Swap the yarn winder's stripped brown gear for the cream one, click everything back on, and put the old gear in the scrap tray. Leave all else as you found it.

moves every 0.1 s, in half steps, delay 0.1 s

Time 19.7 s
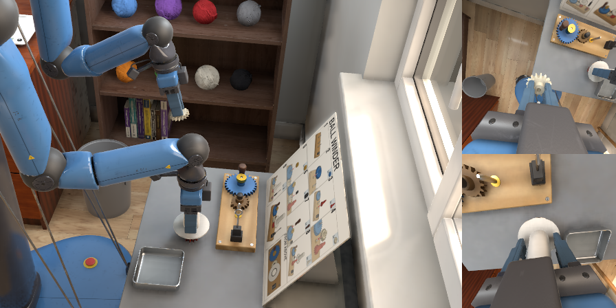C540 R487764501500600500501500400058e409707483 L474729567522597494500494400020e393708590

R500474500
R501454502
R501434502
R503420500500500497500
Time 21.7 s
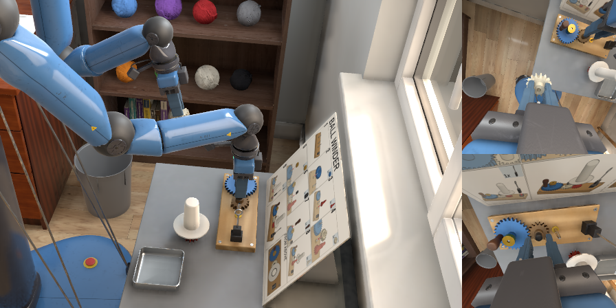C540 R518761526499600500501500400029e443694498 L475729567522597494500494400020e393708590

hold
R503510500
R503520500
R502524499
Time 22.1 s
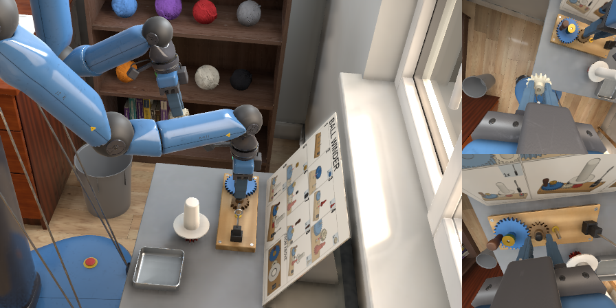C540 R517762526500600500501500400029e443694498 L474729567522597494500494400020e393708590

R499522498
R500512500
hold
hold
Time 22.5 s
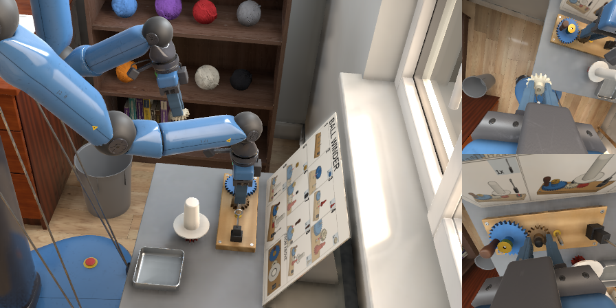C540 R518766526500600500501500400029e444693498 L475729567522597494500494400020e393708590

R500500500500500500471
hold
hold
hold
hold
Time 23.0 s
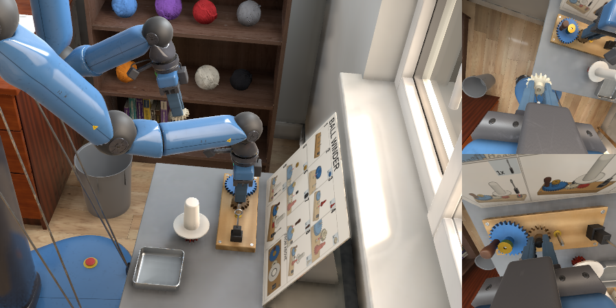C540 R518766526500600500501500400017e444693498 L474729567522597494500494400020e393708590

hold
R499496498
R499488498
R499474498
R497454500
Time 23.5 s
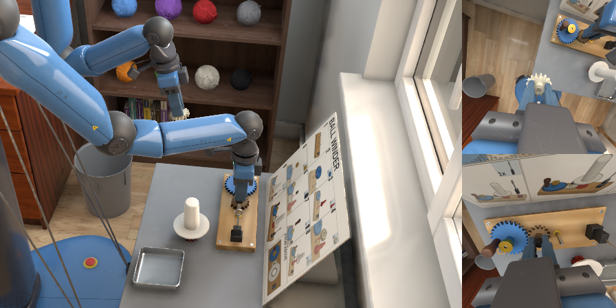C540 R518764526500600500501500400015e444693498 L475729567522597494500494400020e393708590

R497442502
R491448504500500500500
R482464506
R469494508
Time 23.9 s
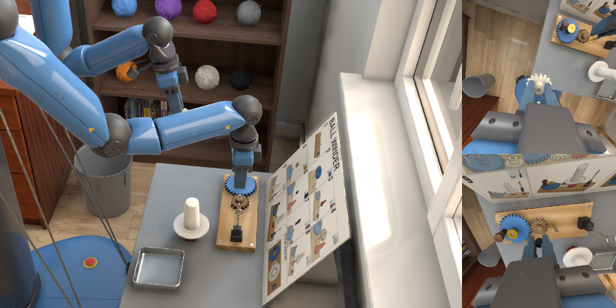C540 R517754527500600500501500400015e442695498 L474729567522597494500494400020e393708590

R457524512
R446550514
R438564517
R437568518
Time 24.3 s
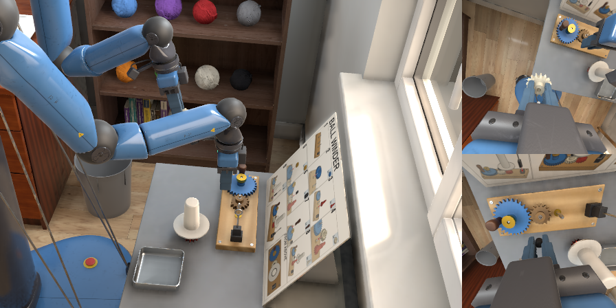C540 R506760530500600500501500400015e435699497 L474729567522597494500494400020e393708590

R442566515
R452554512
R464540508
R479528505
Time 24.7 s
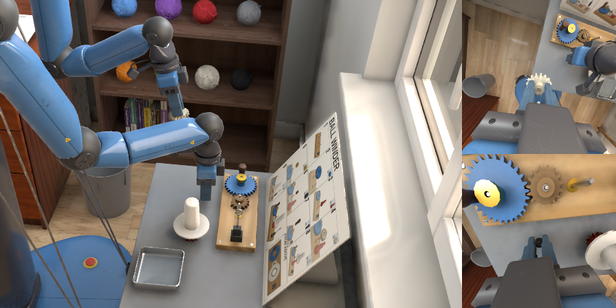C540 R494774533500600500501500400015e425702495 L474729567522597494500494400020e393708590

R494520502
R500510500
R500502500
hold
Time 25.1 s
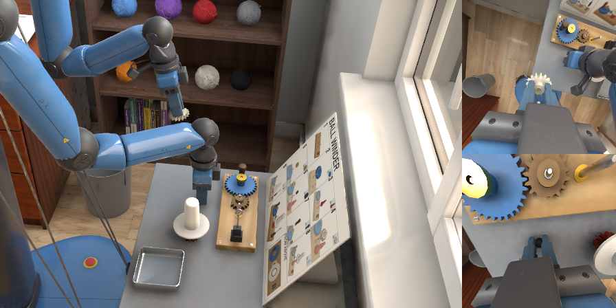C540 R492777533500600500501500400015e424703495 L474729567522597494500494400020e393708590

hold
R500500500500500500514
hold
hold
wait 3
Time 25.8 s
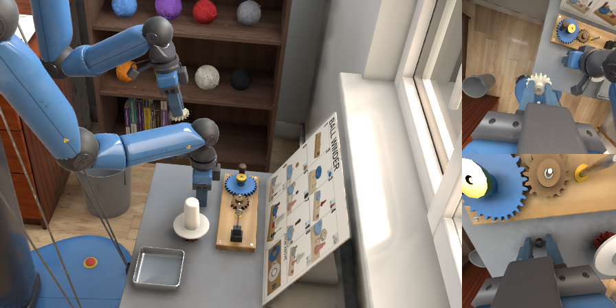C540 R492777533500600500501500400029e424703495 L474729567522597494500494400020e393708590

R500494500
R500484500
R500468500
R500450500
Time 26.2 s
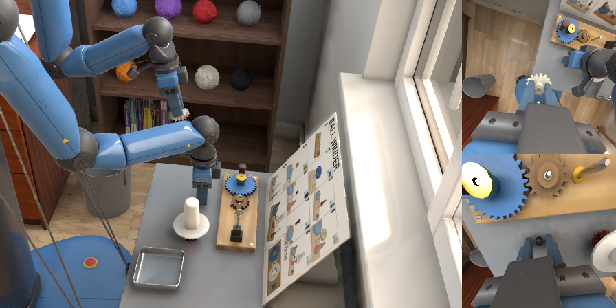C540 R492775533500600500501500400029e424703495 L474729567522597494500494400020e393708590

R506436498500500500503
R518432494
R539444489500500500505
R562464483
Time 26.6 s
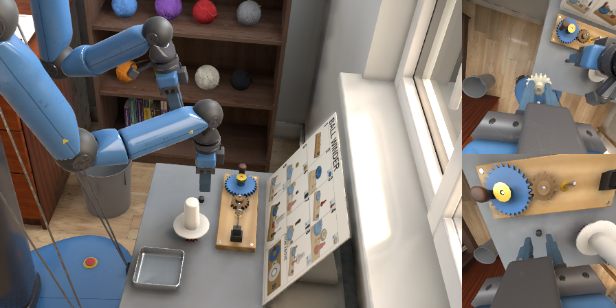C540 R494763533500600500501500400029e424703495 L474729567522597494500494400020e393708590

R576482480
R582494478
R570508481
R549522487
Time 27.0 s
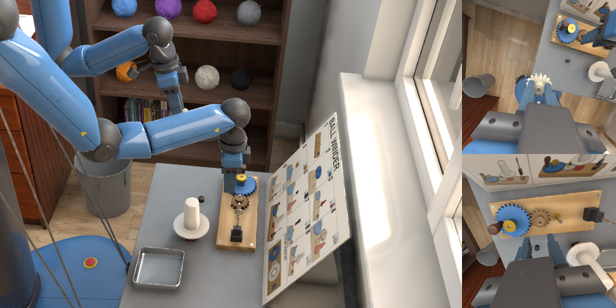C540 R512758528500600500501500400034e437698497 L475729567522597494500494400020e393708590

R527530493
R510526497
R503516498
hold
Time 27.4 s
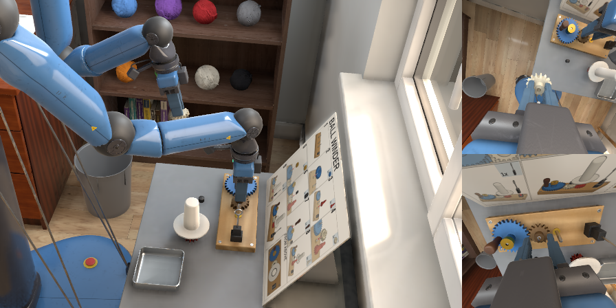C540 R518764526500600500501500400034e444694498 L474729567522597494500494400020e393708590

hold
R498500501
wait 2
R500508500
R500518500
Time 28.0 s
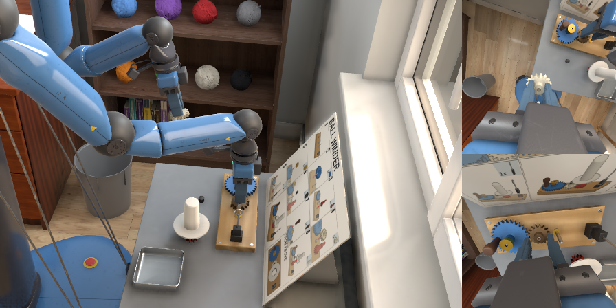C540 R518764526500600500501500400034e444694498 L474729567522597494500494400020e393708590

R500522500
R500520500
R500512500
hold
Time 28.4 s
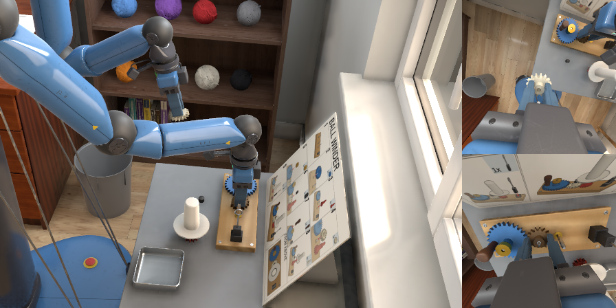C540 R518769526500600500501500400034e444693498 L475729567522597494500494400020e393708590

hold
R498498501500500500466
hold
R499500498
hold
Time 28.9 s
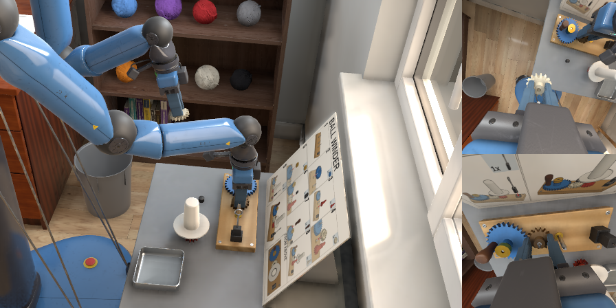C540 R518769527500600500501500400034e445693499 L474729567522597494500494400020e393708590

R500500500
hold
R500498500
R500488500
R500472500 L502500499
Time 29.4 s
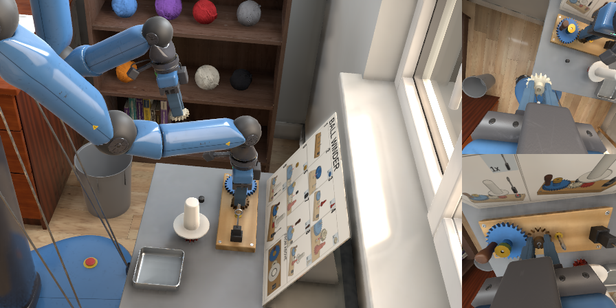C540 R518769526500600500501500400021e445693499 L474729567522597494500494400020e393708590

R500448500 L507504493501500502500
R499426498 L516510484
R493414490 L531520471501498504500
R485416476 L546530457500496507500
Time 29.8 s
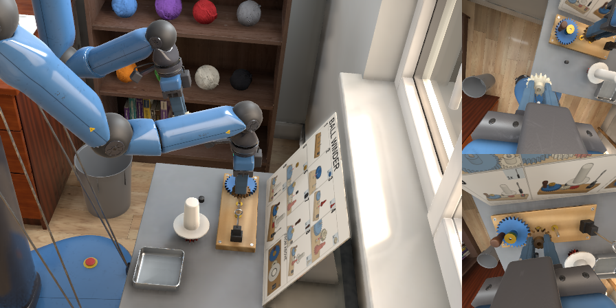C540 R517755526501600500501500400021e443694498 L477731565521598494500494400020e395708589

R471436452498500501500 L558536446501496509500
R457458430499500498500 L563542440501496509500
R448476417498500497500 L565542436501494509500
R441486412498500497500 L565542436501494509500
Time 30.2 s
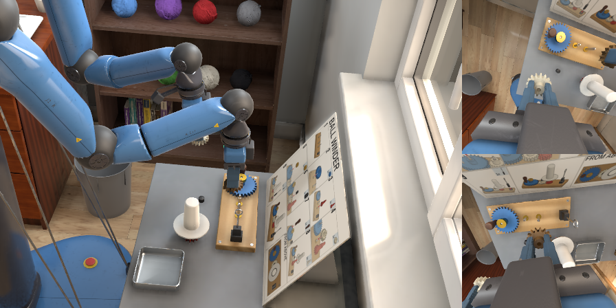C540 R510743514502600500501500400021e435699493 L490740552513599496504496400020e410707584

R440488410 L566542438501496509500
R443488410498500497500 L564542439501496509500
R445488409 L566542438501494509500
R442488409498500497500 L566540441501494509500
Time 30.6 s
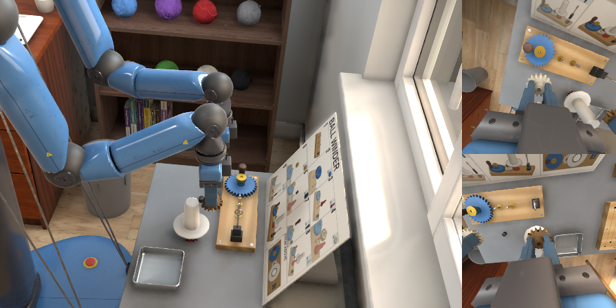C540 R499740497505600499501499400021e421705485 L503748540506600499508498400020e428701574

R442488409497500495500 L558536446502496506500
R443488410497500492500 L546532455501498504500
R443488410 L529526472500498503500
R445490414498500497500 L512520489
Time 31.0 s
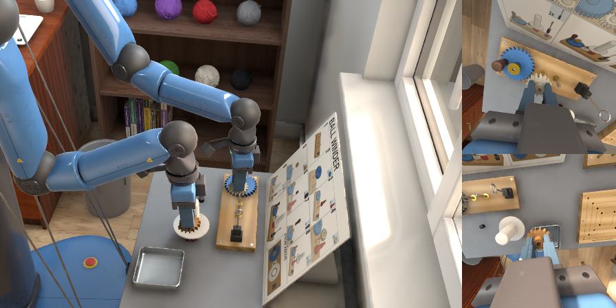C540 R485737474510600499501498400021e406707480 L517758527500600501511501401020e445690564

R454496429 L503512498
R464502447497500502500
R479514468
R491522487
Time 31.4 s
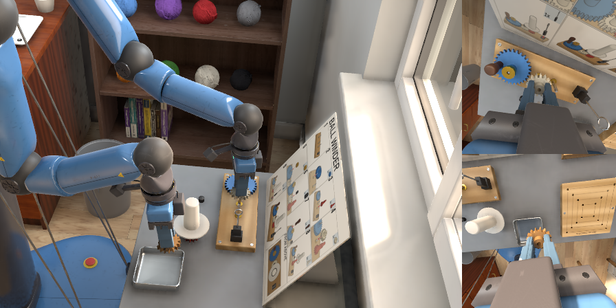C540 R476736460510599497501497400021e398708481 L517760526500600500512500401020e448688562

R497514495
R499504498
hold
hold
hold
